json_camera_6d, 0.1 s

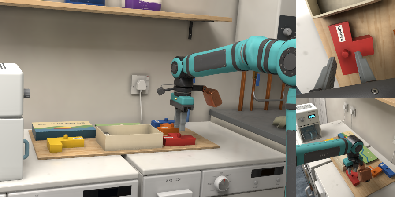R 119 107 1451, -7 98 18, -34 -19 92, 36. Base. Camera 428, 6 -98 -17
{"arm": {"position": [0.119, 0.107, 1.451], "rotation": [-0.937, -0.001, -0.350, -0.344, -0.189, 0.920], "gripper": 0.036}, "base": [0.000, 0.000, 0.000]}

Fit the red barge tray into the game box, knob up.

{"arm": {"position": [0.119, 0.112, 1.451], "rotation": [-0.937, -0.001, -0.350, -0.344, -0.190, 0.920], "gripper": 0.036}, "base": [0.000, 0.000, 0.000]}
